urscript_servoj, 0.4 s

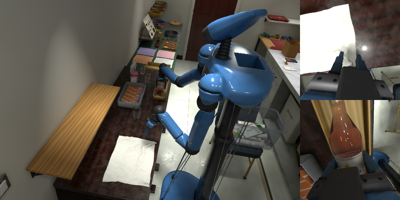R joints 54 39 55 0 -94 35, 415 -685 61, 0 0 -100, -100 -2 0, 75. L joints -33 -3 122 -10 -103 10, 416 42 106, 31 0 -95, -32 -94 -10, 40. Torso joints 789. Base. Camera 257 1257 1247, 11 -81 -57, -98 -18 7
servoj([0.9507, 0.6738, 0.9620, 0.0011, -1.6360, 0.6039]) # right
rq_move(53) # right
servoj([-0.5735, -0.0483, 2.1206, -0.1717, -1.8003, 0.1713]) # left
rq_move(147) # left
set_torso([0.789])
set_base([0.000, 0.000, 0.0000])

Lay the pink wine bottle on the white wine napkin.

servoj([0.9501, 0.6700, 1.0817, 0.0003, -1.7473, 0.6044]) # right
rq_move(80) # right
servoj([-0.5715, -0.0529, 2.1233, -0.1704, -1.7970, 0.1704]) # left
set_base([0.000, 0.000, 0.0004])
